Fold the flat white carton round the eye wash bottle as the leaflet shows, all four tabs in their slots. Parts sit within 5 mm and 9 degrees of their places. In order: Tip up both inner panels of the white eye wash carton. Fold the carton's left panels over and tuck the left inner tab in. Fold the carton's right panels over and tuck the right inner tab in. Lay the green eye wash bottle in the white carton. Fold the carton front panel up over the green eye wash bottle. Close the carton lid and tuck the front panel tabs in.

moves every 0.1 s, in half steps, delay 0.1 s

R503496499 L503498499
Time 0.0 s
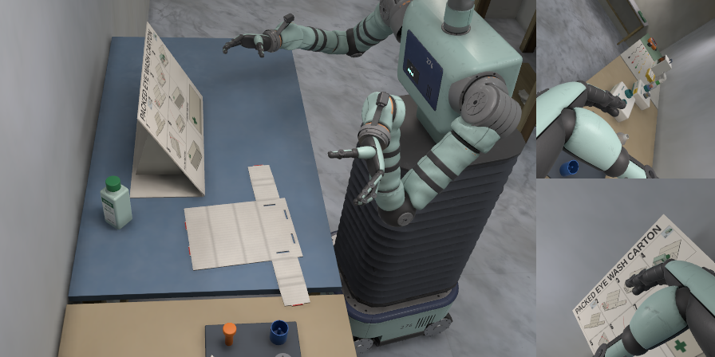C545 R501723601480488403402499520080t513490603i518589604m503590605e591756674 L552690451418495443448463577080t513510603i518411604m503411605e597754491

B501504499
B505513496
B510526493
B515538490
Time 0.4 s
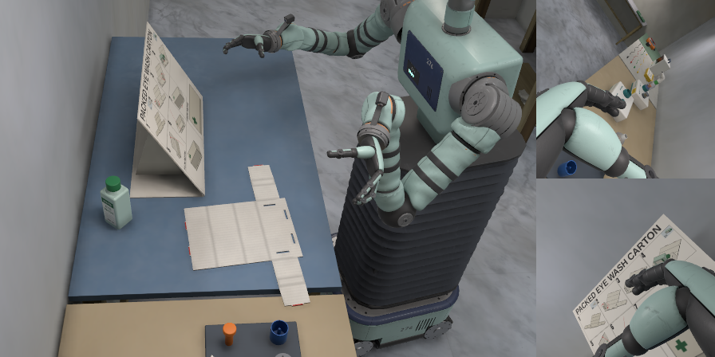C545 R501723598479488403402499522080t513490603i518589604m503590605e592756668 L550689447417495444449463578080t513510603i518411604m503411605e596754485

B519547488
B522553486
B522556485
B522555485
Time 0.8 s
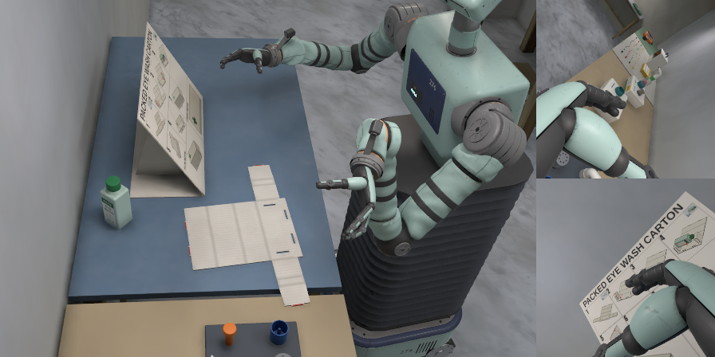C545 R500723577475489404403499526080t513490603i518589604m503590605e594756646 L542691424415496447452462580080t513510603i518411604m503411605e590754463

B521552485
B518545487
B514536490
B510525494
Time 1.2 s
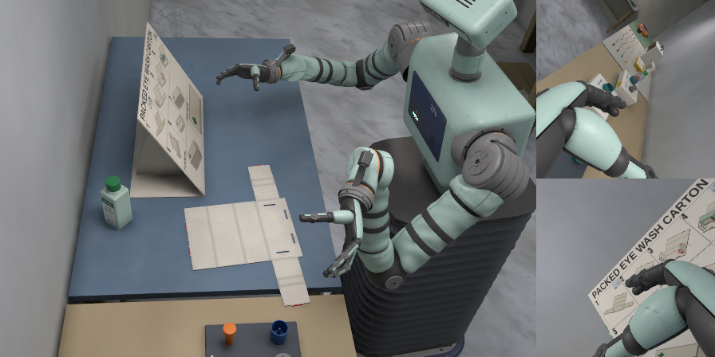C545 R498723562471489405404499529080t513490603i518589604m503590605e595756630 L535691408413496450456462581080t513510603i518411604m503411605e584754447

B505513497
hold
hold
hold
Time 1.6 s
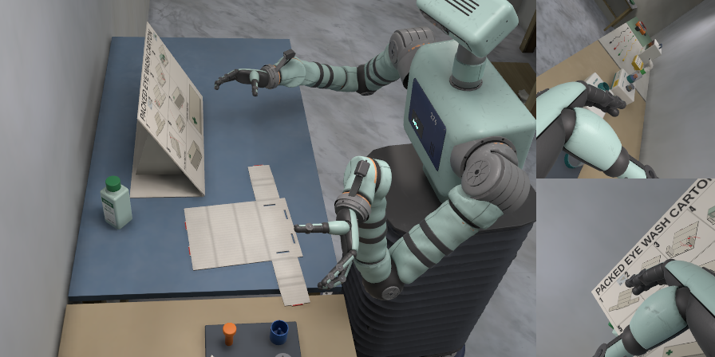C545 R498723559470488405405499530080t513490603i518589604m503590605e595756623 L533690404413495451456462582080t513510603i518411604m503411605e582754441

hold
hold
hold
hold
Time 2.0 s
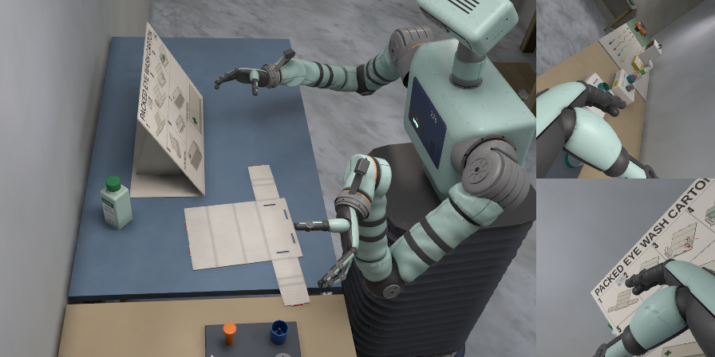C545 R498723559470489405405499530080t513490603i518589604m503590605e594756623 L533691404413496451456462582080t513510603i518411604m503411605e582754441

hold
hold
hold
E488508
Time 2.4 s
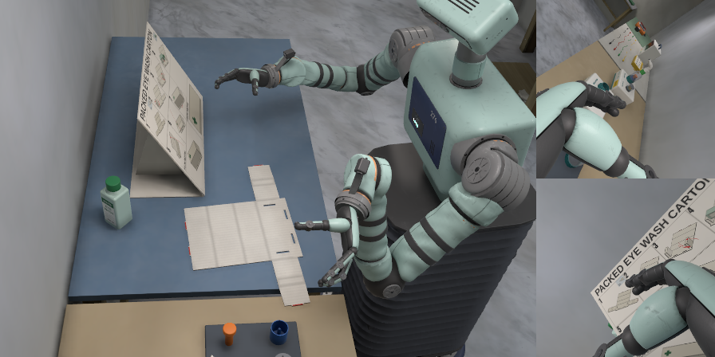C545 R498723559470488405405499530080t513490603i518589604m503590605e595756623 L533690405413495451456463582080t513510603i518411604m503411605e582754441

E466524
E444539
E438543
E454532
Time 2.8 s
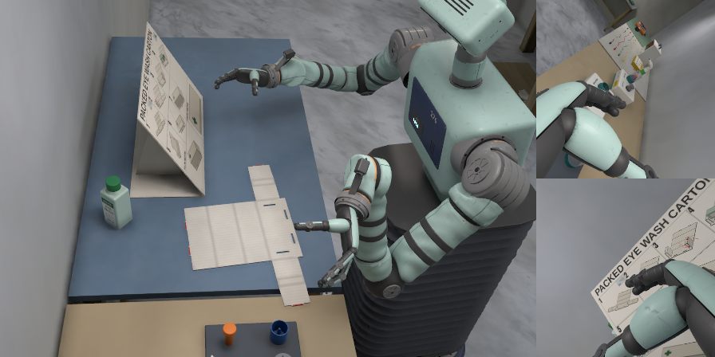C545 R498723559470488405405499530080t513490603i518589604m503590605e595756623 L533690405413496451456463582080t513510603i518411604m503411605e582754441

hold
hold
hold
hold
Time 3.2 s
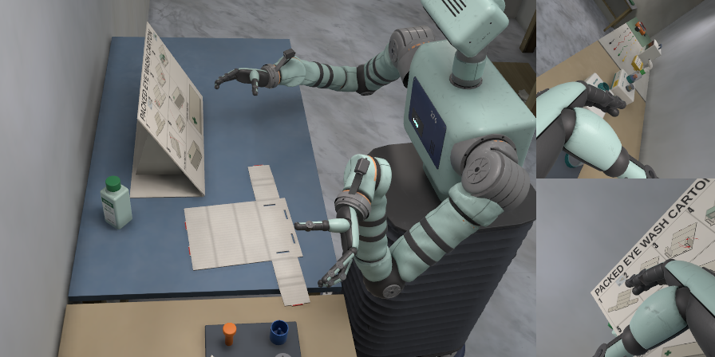C545 R498723559470488405405499530080t513490603i518589604m503590605e595756623 L533690405413496451456463582080t513510603i518411604m503411605e582754441

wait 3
Li499500500m500504500
Li498500500m500524497
Li496500500m501545480
Li496500500m501546466
Lm501530461
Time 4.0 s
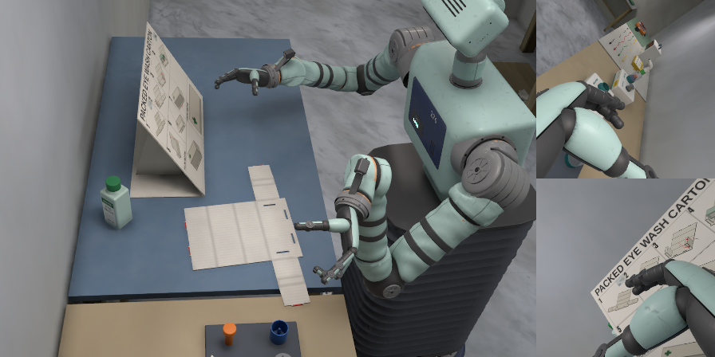C545 R498723559470488405405499530080t513490603i518589604m503590605e595756623 L533690405413496451456463582070t513510603i515411604m504444596e582754441

Lm501511475
hold
Lm500501496
hold
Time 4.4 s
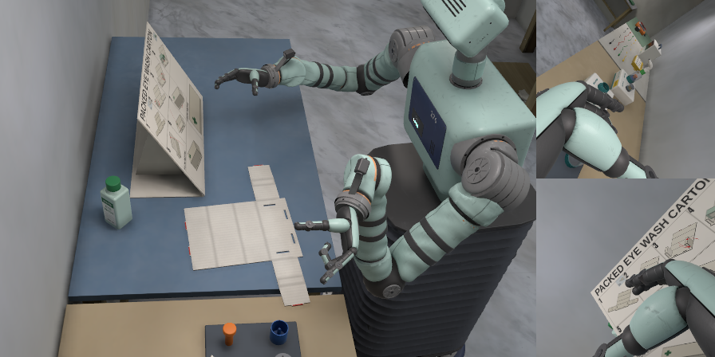C545 R498723559470488405405499530080t513490603i518589604m503590605e595756623 L533690405413496451456463582060t513510603i513412604m505463564e582754441

L502496498498500500500
L505490495492498500500m500500499
L508480489484494499500e506500489
L509470485476490499500e507502487
L509460487465488499500e513502476
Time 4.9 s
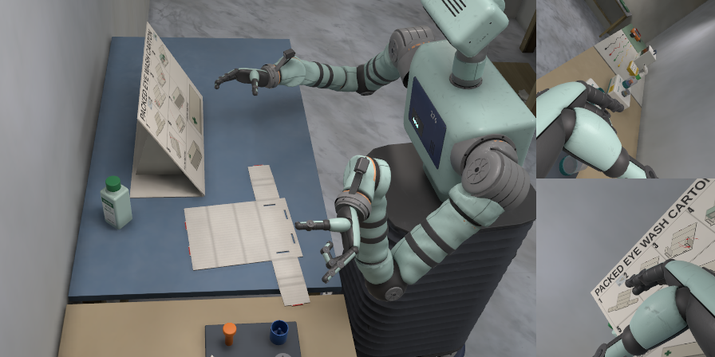C545 R498723559470488405405499530080t513490603i518589604m503590605e595756623 L534688403414492449454470583060t513511603i513412604m505464562e583754438

L508450489455488499500e519502467
L505440497447490500500e524500462
L498434508439494498500e527500456
L491432525431498497500e532498453
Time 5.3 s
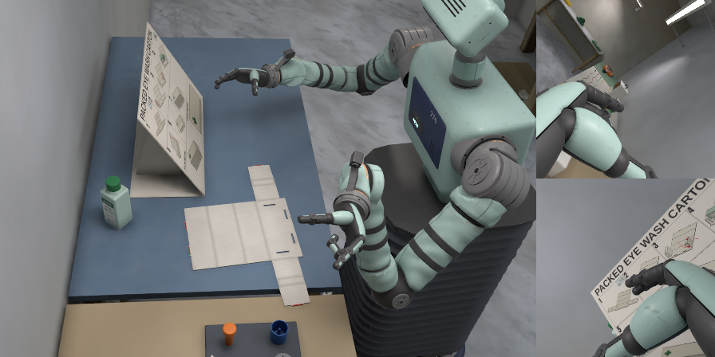C545 R498723559471488405405499530080t513490603i518589604m503590605e595756623 L534676402418474448446501584060t513511603i513412604m505463562e588754431

L481436545423502497500e534496450
L469446563418510494500e540494445
L457464583413518489500e542490443
L448492600412526482500e546486442
